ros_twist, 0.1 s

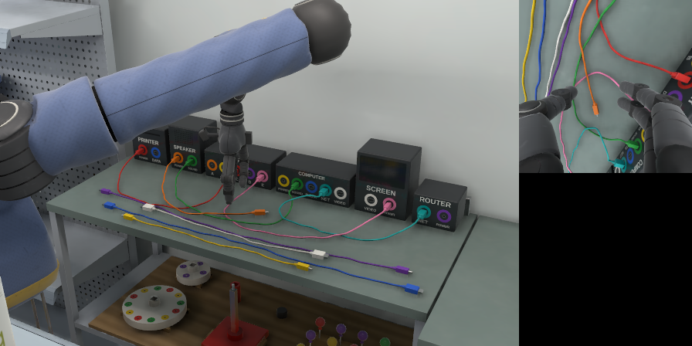R 720 -119 69, 1 1 -100, 86 50 1, 70, tips 0 -60 176, 15 33 178, -15 32 178. Base. Camera -396 -1181 824, 68 60 -42, 65 -76 -2

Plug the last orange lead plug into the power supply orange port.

twist: {linear: {x: 0.016, y: -0.065, z: 0.009}, angular: {x: 0.01, y: 0.01, z: 0.22}}
gripper: {position: 0.072}
thumb: {thumb_x: 0.000, thumb_y: 0.032, thumb_z: 0.000}
index: {index_x: 0.000, index_y: 0.048, index_z: -0.032}
middle: {middle_x: 0.000, middle_y: 0.049, middle_z: -0.030}
cmd_vel: {linear: {x: 0.000, y: 0.000}, angular: {z: 0.00}}
